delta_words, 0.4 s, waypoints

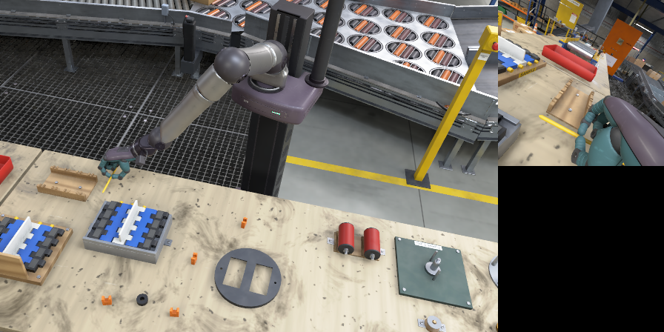R -345 1111 1065, -28 95 -17, -96 -25 15, 0, tips 17 36 106, 19 52 108, 6 44 66, -10 41 59, -22 41 53. Base. Camera 1163, 8 68 73, 99 -11 0

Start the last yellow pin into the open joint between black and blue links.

R right 180 down 11 near 43 tipaway 0t501503498i500497497m500500500r500500500l501500500 B500500500
